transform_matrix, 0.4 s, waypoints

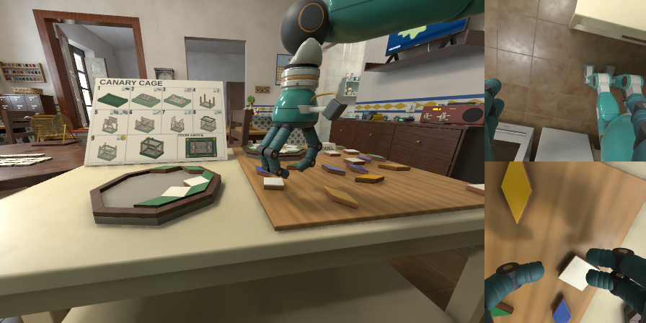R 446 -217 43, 1 1 -100, -21 98 1, 39, tips 0 -28 130, 12 27 131, -12 27 131. L 289 357 268, 0 -1 -100, 0 -100 1, 126, tips 0 75 145, 12 -74 147, -12 -74 147. Base. Head -19 16. Camera 181 -30 155, 91 -31 -27, -32 -95 0
right matrix: -0.978 -0.208 0.006 0.446 -0.208 0.978 0.012 -0.217 -0.008 0.011 -1.000 0.043; gripper: 0.039; thumb: 0.000 -0.028 0.130; index: 0.012 0.027 0.131; middle: -0.012 0.027 0.131
left matrix: 1.000 0.000 -0.003 0.289 0.000 -1.000 -0.005 0.357 -0.003 0.005 -1.000 0.268; gripper: 0.126; thumb: 0.000 0.075 0.145; index: 0.012 -0.074 0.147; middle: -0.012 -0.074 0.147
base: 0.000 0.000 0.000
head: -0.325 0.277

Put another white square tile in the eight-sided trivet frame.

right matrix: -0.995 -0.096 0.008 0.407 -0.096 0.995 0.005 -0.315 -0.008 0.004 -1.000 0.043
left matrix: 1.000 0.000 -0.003 0.289 0.000 -1.000 -0.004 0.357 -0.003 0.004 -1.000 0.268
head: -0.323 0.278
